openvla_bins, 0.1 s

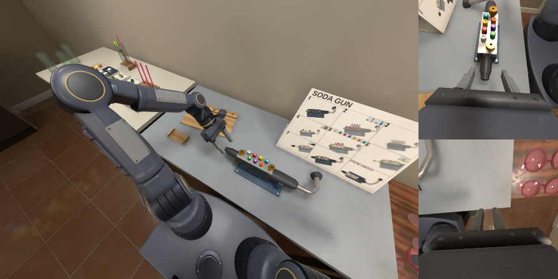R 513 294 327, 0 58 81, 84 44 -32, 20. L 75 25 609, 59 72 37, -54 69 -49, 60. Base. Head 33 54. Camera 620, 0 -58 -81

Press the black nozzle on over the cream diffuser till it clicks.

128 128 128 128 128 128 47 121 123 115 128 128 128 140 128 128 128 128 128
